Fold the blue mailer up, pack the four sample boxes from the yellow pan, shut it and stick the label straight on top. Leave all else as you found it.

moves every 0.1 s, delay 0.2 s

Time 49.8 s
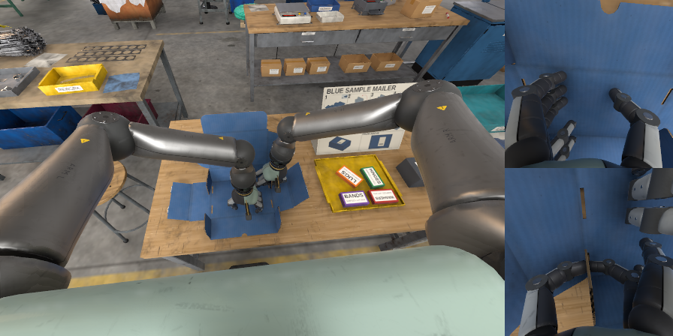C556 R519671343489599500401489490000t500489628i523578645m500505629r477578645e586559325 L495671321502600501401502490066t500541645i523458647m500458647r477458647e428568315 E494556

hold
hold
L499495497
L496481497
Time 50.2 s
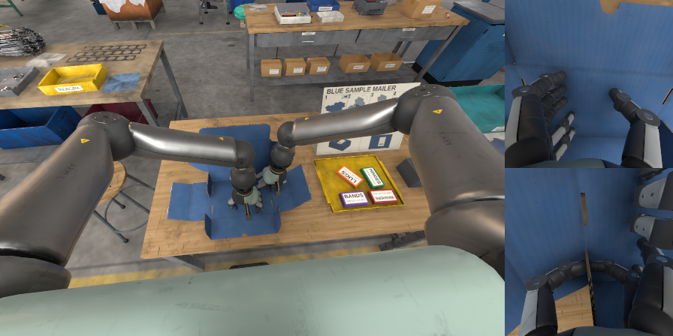C556 R519673343489599500401489490000t500489628i523577645m500505629r477577645e586560325 L495671321502600501401502490066t500541645i523459647m500458647r477458647e428568315 E494556

R501502497 L486467499500500500500t500503500i500503499m500502499r500503499e482476501
L474461500500500498500e469460499
L470462500500496496500e462463494
L472468500498491495500e458478488
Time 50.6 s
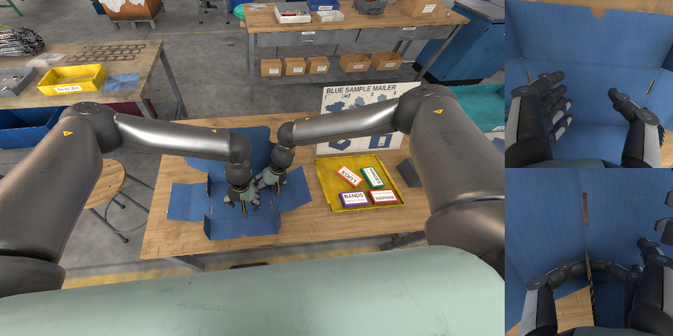C556 R519672341489599500401489490000t500490628i523577645m500505629r477577645e586560324 L488658320502600501401502490064t500541645i523457647m500459647r477458647e420558315 E494556

L480480501496481492500e459493485
L488491502494472490500
L491496502493468490500
L492495502494467490500e466518479
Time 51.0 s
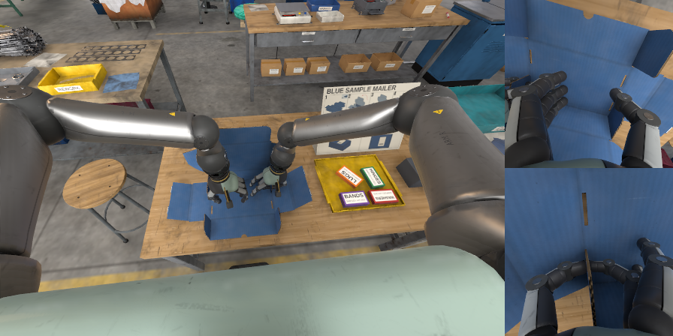C556 R519672342489599500401489490000t500490628i523577645m500505629r477577645e587560324 L480648321514599498408512463065t500542645i523459647m500459647r477459647e403552309 E494556

L492496501494467490500
L491497500494467490500
L492496500494467489500
L492496501494467489500
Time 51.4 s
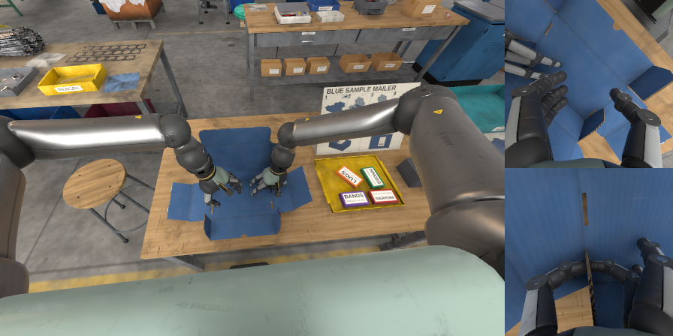C556 R519673341489599500401489490000t500490628i523577645m500505629r477577645e587560324 L477647322530595500441519422065t500542645i523459647m500459647r477459647e388560299 E494556

L492496501494468489500
L493496501494468489500e478507474
L493496501494467490500e480505475
L493496500493467490500e481508474
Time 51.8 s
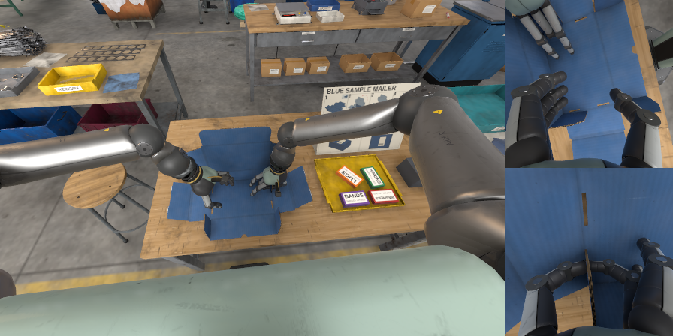C556 R519673342489599500401489490000t500490628i523577645m500505629r477577645e587561324 L474645323544589510489516402065t500542645i523459647m500459647r477459647e377564287 E494556

L492495500494467489500e484507474
L492496501494469488500
L492497502496481483500
L492498503500494477500
